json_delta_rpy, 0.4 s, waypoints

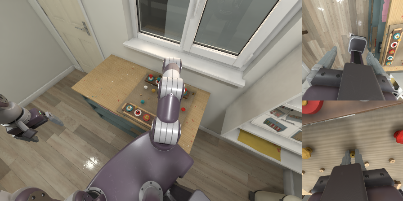R 321 -512 35, 0 0 -100, -95 -31 0, 17. L 415 176 395, 0 0 -100, 0 -100 0, 94. Base. Head -43 57. Camera -6 -50 885, 40 -36 -84, -68 -73 0

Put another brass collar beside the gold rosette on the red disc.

{"right": {"position": {"x": -2.6, "y": 49.0, "z": 49.1}, "grip": 0.11}, "left": {"position": {"x": 0.1, "y": 0.4, "z": 0.0}, "rotation": {"roll": -0.1, "pitch": -0.1, "yaw": 0.0}}}
